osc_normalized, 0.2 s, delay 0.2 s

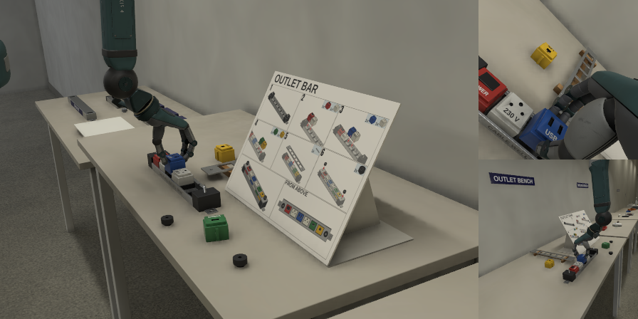R 491 45 915, 0 1 -100, 100 6 0, 34, tips 15 22 124, 24 70 125, 6 70 125. Base. Camera 121 -1211 1343, 38 87 -32, 91 -42 -6

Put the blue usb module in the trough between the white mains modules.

[0.000, 0.000, -0.023, 0.000, 0.000, 0.000, 0.61, 0.000, 0.000, 0.000, 0.000, 0.000, 0.000, 0.000, 0.000, 0.000, 0.000, 0.000, 0.000]
